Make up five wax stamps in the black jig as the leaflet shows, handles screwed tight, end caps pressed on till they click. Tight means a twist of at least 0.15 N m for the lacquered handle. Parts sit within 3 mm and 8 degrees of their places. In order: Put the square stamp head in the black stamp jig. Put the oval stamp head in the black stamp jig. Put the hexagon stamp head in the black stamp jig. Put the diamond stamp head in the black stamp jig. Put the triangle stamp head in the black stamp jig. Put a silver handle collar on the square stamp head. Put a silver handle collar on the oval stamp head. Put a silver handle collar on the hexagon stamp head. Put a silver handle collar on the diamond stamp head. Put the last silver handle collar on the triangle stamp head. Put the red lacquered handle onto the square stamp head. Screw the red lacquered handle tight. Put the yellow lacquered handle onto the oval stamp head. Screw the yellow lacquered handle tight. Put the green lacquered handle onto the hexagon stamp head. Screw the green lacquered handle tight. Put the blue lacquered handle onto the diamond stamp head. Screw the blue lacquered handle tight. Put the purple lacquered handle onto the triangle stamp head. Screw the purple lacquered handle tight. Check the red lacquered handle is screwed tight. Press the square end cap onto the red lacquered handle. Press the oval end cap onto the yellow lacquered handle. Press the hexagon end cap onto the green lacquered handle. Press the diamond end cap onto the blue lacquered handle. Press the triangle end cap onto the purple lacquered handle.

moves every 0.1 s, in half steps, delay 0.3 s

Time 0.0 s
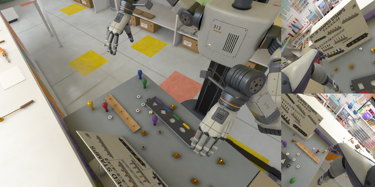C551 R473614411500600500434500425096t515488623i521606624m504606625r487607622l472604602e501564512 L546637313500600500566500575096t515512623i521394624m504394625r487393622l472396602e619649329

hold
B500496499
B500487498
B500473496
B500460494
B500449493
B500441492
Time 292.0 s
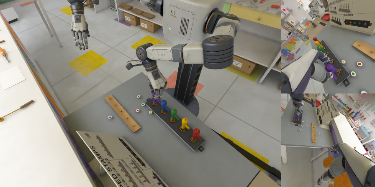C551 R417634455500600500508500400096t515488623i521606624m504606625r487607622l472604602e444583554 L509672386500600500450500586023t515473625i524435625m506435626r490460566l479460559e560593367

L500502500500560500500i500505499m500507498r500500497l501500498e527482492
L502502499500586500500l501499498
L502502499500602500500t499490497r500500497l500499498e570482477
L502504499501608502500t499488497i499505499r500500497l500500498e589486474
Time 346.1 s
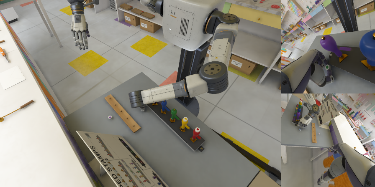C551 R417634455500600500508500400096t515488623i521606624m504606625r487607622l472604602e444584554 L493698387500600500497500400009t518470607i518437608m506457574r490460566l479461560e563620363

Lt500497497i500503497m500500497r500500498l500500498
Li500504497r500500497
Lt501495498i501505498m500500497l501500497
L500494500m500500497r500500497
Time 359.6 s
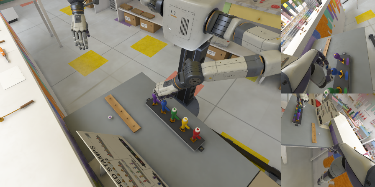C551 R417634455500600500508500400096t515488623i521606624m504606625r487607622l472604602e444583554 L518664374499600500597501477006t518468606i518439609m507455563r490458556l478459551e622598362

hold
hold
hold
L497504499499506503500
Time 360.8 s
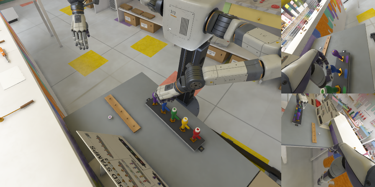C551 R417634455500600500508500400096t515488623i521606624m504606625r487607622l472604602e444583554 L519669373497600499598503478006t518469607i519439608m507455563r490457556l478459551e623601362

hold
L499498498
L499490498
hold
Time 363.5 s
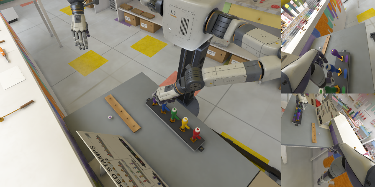C551 R417634455500600500508500400096t515488623i521606624m504606625r487607622l472604602e444583554 L519671373497600499598502478017t517476607i517431608m507457570r490460561l478460555e623602361

L446472498500502500500r500500502l500500501e445472490
L430488495r500500502
L423498494499502498500r500500502
L422502496501502497500
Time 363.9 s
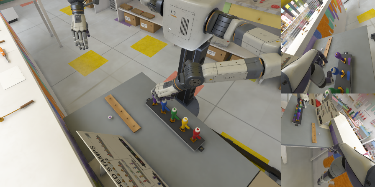C551 R417634455500600500508500400096t515488623i521606624m504606625r487607622l472604602e444583554 L516664372497600499598503478017t517475606i517431608m507457574r490460564l479461559e621599361

L421500494m500500501
L421500494500502500500e421496499
L422500496e424498502
L422500496500502500500e421502505
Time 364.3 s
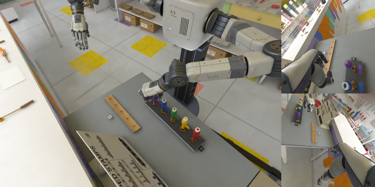C551 R417634455500600500508500400096t515488623i521606624m504606625r487607622l472604602e444583554 L503662371498600499597501477017t517475606i517431608m507457574r490460566l479461560e604596359

L421500494500502500500e426506507
L421500494500502500500e423512511
L421502494500502500500e424514514
L424502495500502500500e428514518
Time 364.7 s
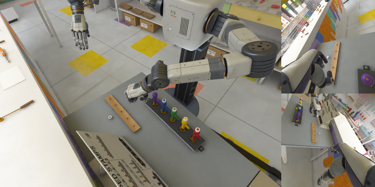C551 R417634455500600500508500400096t515488623i521606624m504606625r487607622l472604602e444583554 L485662370499600499597501475017t517475606i517431608m507457575r490460566l479461560e588596359

L421516494500502500500
L422538496500502500500
L424564495
L430582495498502501500
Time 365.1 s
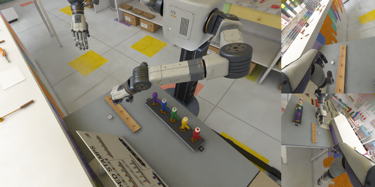C551 R417634455500600500508500400096t515488623i521606624m504606625r487607622l472604602e444583554 L470662369500600500597500474017t517475606i517431608m507457575r490460566l479461560e571598361

L446592496e436568534
L467592497e453560528
L486578497e474548518
L497556497e486536509
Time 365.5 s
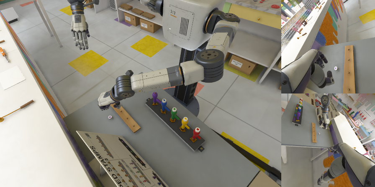C551 R417634455500600500508500400096t515488623i521606624m504606625r487607622l472604602e444583554 L453674368500600500596500472017t517475606i517431608m507457575r490460566l479461560e554610367

L500532500e495518504
L500514500500500500500
L500502500
hold
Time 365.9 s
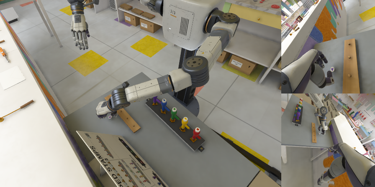C551 R417634455500600500508500400096t515488623i521606624m504606625r487607622l472604602e444583554 L448690367500600500596500472017t517475606i517431608m507457575r490460566l479461560e548620372

hold
L502506499
L502514499
L500522500
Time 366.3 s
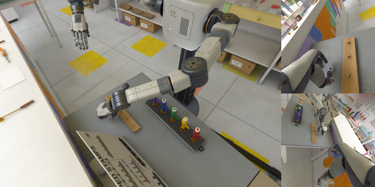C551 R417634455500600500508500400096t515488623i521606624m504606625r487607622l472604602e444583554 L448692367500600500596500472017t517475606i517431608m507457575r490460566l479461560e547621372

L500526500
L500522500
L500514500
hold
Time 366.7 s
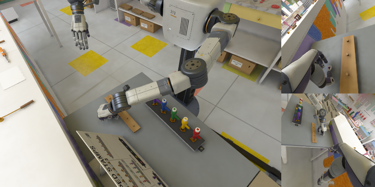C551 R417634455500600500508500400096t515488623i521606624m504606625r487607622l472604602e444583554 L448695367500600500596500472017t517475606i517431608m507457575r490460566l479461560e547623372

L500502500
hold
hold
Lt500495500i500505500
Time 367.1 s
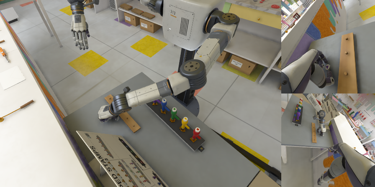C551 R417634455500600500508500400096t515488623i521606624m504606625r487607622l472604602e444583554 L448698367500600500596500472017t517475606i517431608m507457575r490460566l479461560e547625373

hold
Li501505500
Li501505500
Lt500499500i500505500
Lt500503500i500505500
Lt500502500i500501500
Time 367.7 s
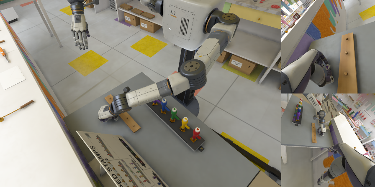C551 R417634455500600500508500400096t515488623i521606624m504606625r487607622l472604602e444583554 L448698367500600500596500472010t517471606i518436608m507457575r490460566l479461560e547625373

Lt500498499i500502499m500500499r500500499l500500499
Lt501495498i501503497m500500497r500500497l501500497
Lt501494498i501504497
L500496500i501505498m500500497r500500497
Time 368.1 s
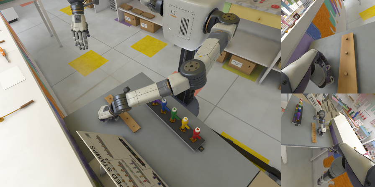C551 R417634455500600500508500400096t515488623i521606624m504606625r487607622l472604602e444583554 L448698367500600500596500472009t517472606i518440608m507457575r490460566l479461560e547625373

L500490500m500500497r500500497l501500498
L500478500m500500497l500500498
L501464502m500500497r500500497l500500498
L501442502m500500497r500500497l500500498
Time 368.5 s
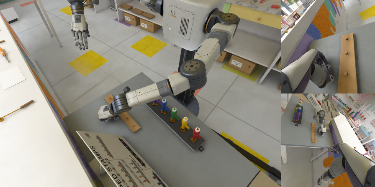C551 R417634455500600500508500400096t515488623i521606624m504606625r487607622l472604602e444583554 L448697367500600500596500472006t518469606i518440607m507456571r490460563l479461557e547625373

L504416501e518444485
Re500500500 L517400505m500500497r500499498l500499498e529428479
L531392510500498500500e542420474
L547404513502494499500t499498499m500500497r499499498l500499498e558422473
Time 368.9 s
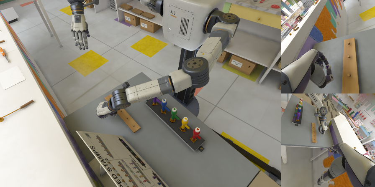C551 R417634455500600500508500400096t515488623i521606624m504606625r487607622l472604602e444583554 L448690367500600500596500472005t518468606i518439608m507456568r491460560l479461554e548621371

L557426516502494499500
L559456517500494500500
L557480518500494500500m500499499r500498499l500499499
L559494517502494499500
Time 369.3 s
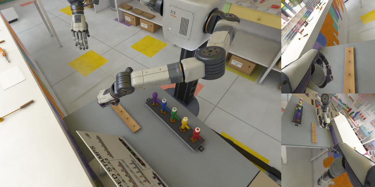C551 R417634455500600500508500400096t515488623i521606624m504606625r487607622l472604602e444583554 L456667370500600500597500474005t518468606i518439608m507456564r490459557l479459552e557605366

L559500517501494497500
L559500517500494500500e550474491
L559502517500494500500e549474493
L559500517502494499500e549474495
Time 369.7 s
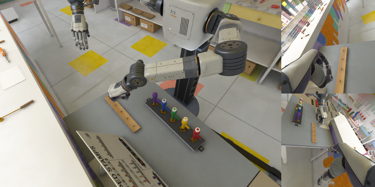C551 R417634455500600500508500400096t515488623i521606624m504606625r487607622l472604602e444583554 L468663373500600500598500479006t517468606i518439608m507455563r490458556l478458551e569596362

L559500517
L559500517499496498500
L557500518499494498500
L560500519500492500500
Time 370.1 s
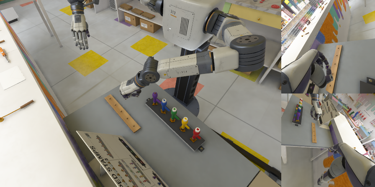C551 R417634455500600500508500400096t515488623i521606624m504606625r487607622l472604602e444583554 L481663377499600500599501483006t517468606i518439608m507455563r490457556l478458551e580591361

L560502519502494499500
L559500517502494499500e558510496
L559500517499494498500e558514496
L555502516500494500500e555512499
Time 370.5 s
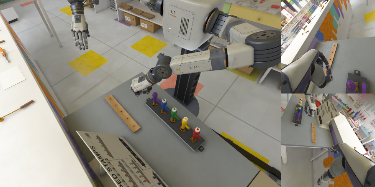C551 R417634455500600500508500400096t515488623i521606624m504606625r487607622l472604602e444583554 L493663381499600500599501487006t517468606i518439608m507455563r490457556l478458551e591587360

L550506514500496500500e552520498
L538514512e541528496
L522522507499498498500
L509522501
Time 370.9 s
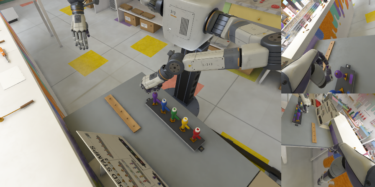C551 R417634455500600500508500400096t515488623i521606624m504606625r487607622l472604602e444583554 L503663384499600500600501491006t517468606i518439608m507455563r490457556l478458551e603589360

hold
hold
hold
L500502500499502504500
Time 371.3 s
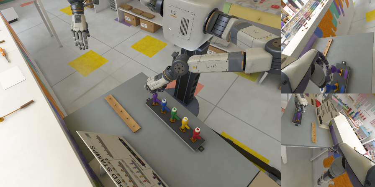C551 R417634455500600500508500400096t515488623i521606624m504606625r487607622l472604602e444584554 L509667386500600500600500493006t517468606i518439608m507455563r490457556l478458551e608594359

L500506500500504506500
L500510500499504504500
L500510500
L500510500
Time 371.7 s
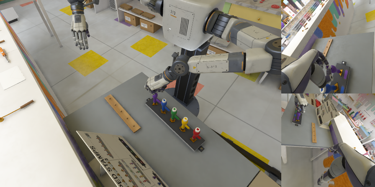C551 R417634455500600500508500400096t515488623i521606624m504606625r487607622l472604602e444584554 L509667386498600499600502492006t517468606i518439608m507455563r490457556l478458551e609594359

L500510500
L500512500
L500512500
L500508500
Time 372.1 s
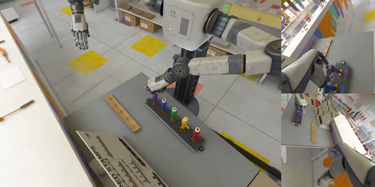C551 R417634455500600500508500400096t515488623i521606624m504606625r487607622l472604602e444584554 L509669386497600499600503490006t517468606i518439608m507455563r490457556l478458551e609596359

hold
L500496500
L500490500
L500490500
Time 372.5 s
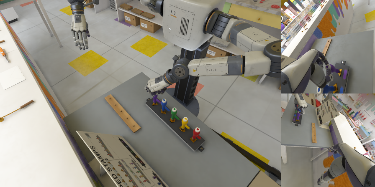C551 R417634455500600500508500400096t515488623i521606624m504606625r487607622l472604602e444583554 L509671386497600499600503490006t517468606i518439608m507455563r490457556l478458551e609597359

hold
hold
hold
L497502499
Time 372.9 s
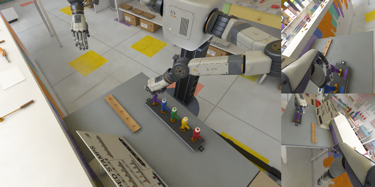C551 R417634455500600500508500400096t515488623i521606624m504606625r487607622l472604602e444584554 L509669386497600499600503491006t517468607i518439608m507455563r490457556l478458551e609596359

L497506499
L500506500
hold
L501502502
hold
